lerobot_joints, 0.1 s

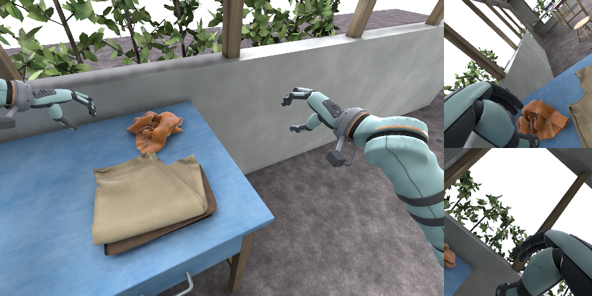R joints 26 50 3 127 59 -59 42, 539 -234 1082, 62 35 -70, 69 19 70, 47, tips 13 9 105, 18 69 105, 3 69 105. L joints 61 42 -3 67 104 -94 -11, 660 270 1026, 20 -24 -95, -61 73 -31, 42, tips 13 -12 105, 18 -67 105, 3 -67 105. Torso joints 225. Base. Head -9 34. Camera 160 -13 1354, 72 -12 -68, -15 -99 2
{"right_j1.pos": 26.3, "right_j2.pos": 49.7, "right_j3.pos": 3.4, "right_j4.pos": 127.5, "right_j5.pos": 59.2, "right_j6.pos": -58.9, "right_j7.pos": 42.1, "right_grip.pos": 58, "right_thumb_x.pos": 12.6, "right_thumb_y.pos": 9.5, "right_thumb_z.pos": 104.5, "right_index_x.pos": 17.8, "right_index_y.pos": 68.7, "right_index_z.pos": 105.0, "right_middle_x.pos": 3.3, "right_middle_y.pos": 69.0, "right_middle_z.pos": 105.1, "left_j1.pos": 60.6, "left_j2.pos": 42.0, "left_j3.pos": -2.6, "left_j4.pos": 66.8, "left_j5.pos": 104.4, "left_j6.pos": -93.7, "left_j7.pos": -11.2, "left_grip.pos": 53, "left_thumb_x.pos": 12.6, "left_thumb_y.pos": -11.8, "left_thumb_z.pos": 104.6, "left_index_x.pos": 17.8, "left_index_y.pos": -66.9, "left_index_z.pos": 105.5, "left_middle_x.pos": 3.4, "left_middle_y.pos": -66.8, "left_middle_z.pos": 105.3, "t1.pos": 225.0, "forward.pos": 0.0, "left.pos": 0.0, "turn_left.pos": 0.0, "pan.pos": -8.5, "tilt.pos": 34.4}

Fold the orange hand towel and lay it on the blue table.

{"right_j1.pos": 26.3, "right_j2.pos": 49.7, "right_j3.pos": 3.5, "right_j4.pos": 127.7, "right_j5.pos": 59.2, "right_j6.pos": -59.0, "right_j7.pos": 42.3, "right_grip.pos": 58, "right_thumb_x.pos": 12.2, "right_thumb_y.pos": 9.1, "right_thumb_z.pos": 104.4, "right_index_x.pos": 17.8, "right_index_y.pos": 68.9, "right_index_z.pos": 104.8, "right_middle_x.pos": 3.3, "right_middle_y.pos": 69.1, "right_middle_z.pos": 105.0, "left_j1.pos": 60.4, "left_j2.pos": 42.1, "left_j3.pos": -2.5, "left_j4.pos": 67.2, "left_j5.pos": 104.4, "left_j6.pos": -93.7, "left_j7.pos": -11.0, "left_grip.pos": 53, "left_thumb_x.pos": 12.7, "left_thumb_y.pos": -11.8, "left_thumb_z.pos": 104.6, "left_index_x.pos": 17.8, "left_index_y.pos": -66.7, "left_index_z.pos": 105.5, "left_middle_x.pos": 3.4, "left_middle_y.pos": -66.1, "left_middle_z.pos": 105.1, "t1.pos": 225.0, "forward.pos": 5.7, "left.pos": 2.2, "turn_left.pos": -2.5, "pan.pos": -8.5, "tilt.pos": 34.4}
